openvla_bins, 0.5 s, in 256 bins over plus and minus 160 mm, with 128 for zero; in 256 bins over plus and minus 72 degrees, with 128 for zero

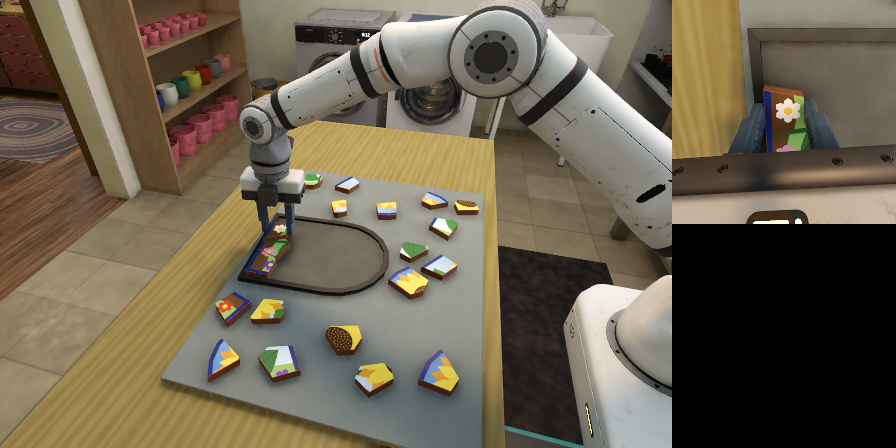R -116 5 821, 0 80 60, 99 8 -12, 39. Camera 539, -1 -80 -60

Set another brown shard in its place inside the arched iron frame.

126 133 130 128 128 128 79
